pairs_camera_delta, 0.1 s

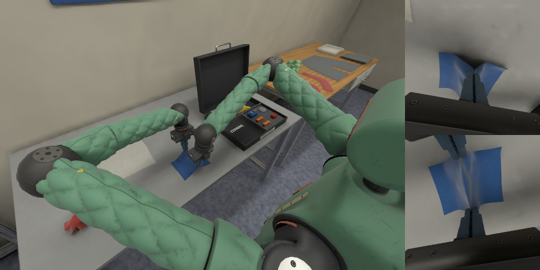R -20 129 878, -15 62 77, 77 -42 48, 3. L -91 66 939, 7 80 59, 77 -42 48, 2. Base. Camera 772, 4 -72 -69

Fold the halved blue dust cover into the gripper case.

R: position x=+1 y=-17 z=-16 rotation rx=+0.0 ry=+0.0 rz=-0.1 grip=-3 | L: position x=+0 y=-17 z=-17 rotation rx=-0.1 ry=+0.0 rz=-0.1 grip=-2 | base forward=+0 left=+0 turn_left=+0.0
